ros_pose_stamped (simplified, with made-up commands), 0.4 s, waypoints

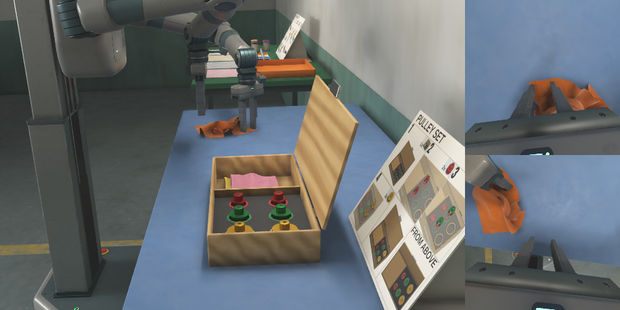R 392 -38 928, 0 0 -100, 2 -100 0, 44. L 552 122 814, 0 0 -100, -70 -71 0, 42. Base. Camera 518 -1786 1379, -1 94 -33, 100 0 -4
right_pose: {position: {x: 0.3922, y: -0.0377, z: 0.9284}, orientation: {x: -1.000, y: -0.008, z: 0.001, w: 0.001}}
right_gripper: {position: 0.0435}
left_pose: {position: {x: 0.5518, y: 0.1219, z: 0.8138}, orientation: {x: 0.925, y: -0.379, z: 0.000, w: 0.002}}
left_gripper: {position: 0.0420}
base: {forward: 0.0000, left: 0.0000, turn_left: 0.000}

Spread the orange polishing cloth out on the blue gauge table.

right_pose: {position: {x: 0.3924, y: -0.0377, z: 0.9283}, orientation: {x: -1.000, y: -0.008, z: 0.001, w: 0.001}}
left_pose: {position: {x: 0.5512, y: 0.1223, z: 0.8099}, orientation: {x: 0.925, y: -0.379, z: 0.000, w: 0.002}}
left_gripper: {position: 0.0369}
